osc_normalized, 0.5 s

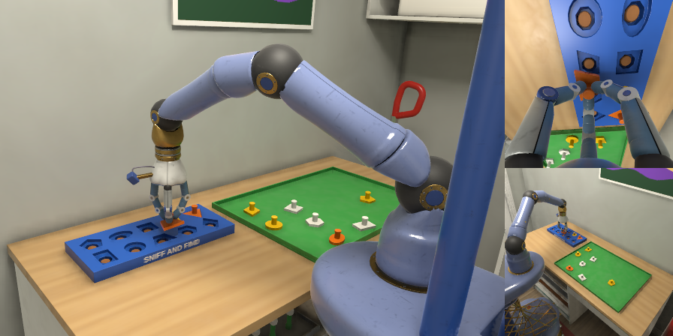R 593 201 86, 1 -1 -100, 81 -58 1, 10, tips 0 -13 146, 11 6 146, -12 7 146. Base. Camera -253 738 553, 68 -66 -32, -68 -73 5

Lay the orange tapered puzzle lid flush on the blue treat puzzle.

[0.014, 0.085, -0.146, -0.010, 0.009, -0.065, 1.00, 0.000, -0.016, 0.003, 0.023, 0.013, 0.012, -0.024, 0.013, 0.011, 0.000, 0.000, 0.000]
